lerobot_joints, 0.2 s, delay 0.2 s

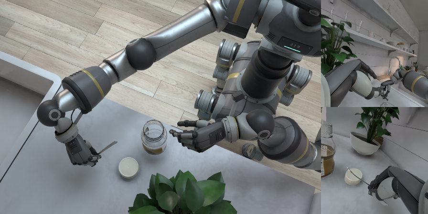R joints 88 43 -32 32 91 -93 -57, 703 -415 984, -14 28 -95, 70 70 11, 0, tips 13 34 104, 20 41 105, 5 40 105, -8 35 50, -18 34 46. L joints 75 6 -50 109 -148 51 -107, 578 -208 1174, 2 -89 -46, -87 21 -45, 14, tips 13 -20 105, 13 -58 105, 5 -37 62, -8 -34 56, -18 -32 50. Torso joints 203. Camera 826 -140 1935, -34 -16 -93, -41 91 0
{"right_j1.pos": 87.7, "right_j2.pos": 42.6, "right_j3.pos": -32.3, "right_j4.pos": 32.2, "right_j5.pos": 90.9, "right_j6.pos": -92.6, "right_j7.pos": -56.9, "right_grip.pos": 0, "right_thumb_x.pos": 12.6, "right_thumb_y.pos": 33.9, "right_thumb_z.pos": 104.1, "right_index_x.pos": 19.6, "right_index_y.pos": 41.3, "right_index_z.pos": 105.1, "right_middle_x.pos": 5.1, "right_middle_y.pos": 40.4, "right_middle_z.pos": 104.9, "right_ring_x.pos": -8.2, "right_ring_y.pos": 34.6, "right_ring_z.pos": 50.0, "right_little_x.pos": -18.2, "right_little_y.pos": 33.8, "right_little_z.pos": 45.5, "left_j1.pos": 75.0, "left_j2.pos": 6.3, "left_j3.pos": -49.7, "left_j4.pos": 109.3, "left_j5.pos": -147.9, "left_j6.pos": 51.1, "left_j7.pos": -106.6, "left_grip.pos": 18, "left_thumb_x.pos": 12.6, "left_thumb_y.pos": -20.3, "left_thumb_z.pos": 104.8, "left_index_x.pos": 12.8, "left_index_y.pos": -58.1, "left_index_z.pos": 105.5, "left_middle_x.pos": 5.2, "left_middle_y.pos": -36.7, "left_middle_z.pos": 62.5, "left_ring_x.pos": -8.4, "left_ring_y.pos": -33.9, "left_ring_z.pos": 55.8, "left_little_x.pos": -18.1, "left_little_y.pos": -32.4, "left_little_z.pos": 50.2, "t1.pos": 203.0}

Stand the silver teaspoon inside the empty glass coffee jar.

{"right_j1.pos": 82.7, "right_j2.pos": 45.8, "right_j3.pos": -30.4, "right_j4.pos": 37.2, "right_j5.pos": 99.1, "right_j6.pos": -88.5, "right_j7.pos": -36.6, "right_grip.pos": 0, "right_thumb_x.pos": 12.8, "right_thumb_y.pos": 38.2, "right_thumb_z.pos": 102.9, "right_index_x.pos": 19.3, "right_index_y.pos": 38.4, "right_index_z.pos": 104.3, "right_middle_x.pos": 5.1, "right_middle_y.pos": 39.4, "right_middle_z.pos": 103.9, "right_ring_x.pos": -8.2, "right_ring_y.pos": 34.7, "right_ring_z.pos": 50.3, "right_little_x.pos": -18.0, "right_little_y.pos": 33.8, "right_little_z.pos": 45.7, "left_j1.pos": 85.8, "left_j2.pos": 2.4, "left_j3.pos": -58.0, "left_j4.pos": 95.4, "left_j5.pos": -144.9, "left_j6.pos": 51.3, "left_j7.pos": -106.8, "left_grip.pos": 18, "left_thumb_x.pos": 12.4, "left_thumb_y.pos": -20.1, "left_thumb_z.pos": 104.8, "left_index_x.pos": 12.6, "left_index_y.pos": -58.2, "left_index_z.pos": 105.4, "left_middle_x.pos": 5.8, "left_middle_y.pos": -36.8, "left_middle_z.pos": 62.4, "left_ring_x.pos": -8.6, "left_ring_y.pos": -33.4, "left_ring_z.pos": 55.3, "left_little_x.pos": -17.9, "left_little_y.pos": -32.4, "left_little_z.pos": 50.2, "t1.pos": 202.9}
